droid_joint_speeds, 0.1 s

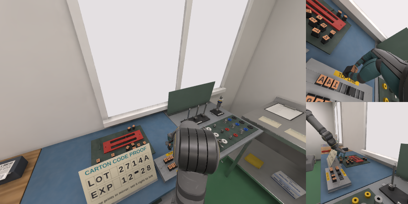R joints 23 9 -15 127 48 22 -65, 401 -196 126, -8 5 -100, 97 -24 -9, 8, tips 13 24 104, 13 53 105, 6 37 53. Torso joints 586. Base. Head -26 31. Camera 20 118 742, 77 -38 -52, -45 -90 0

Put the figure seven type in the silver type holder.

[0.39, 0.05, 0.19, 0.50, 2.44, 0.07, -3.21, 1.00, 0.000, 0.000, 0.000, 0.000, 0.000, 0.000, 0.000, 0.000, 0.000, 0.000, 0.000, 0.000, 0.00, 0.00, 0.00]
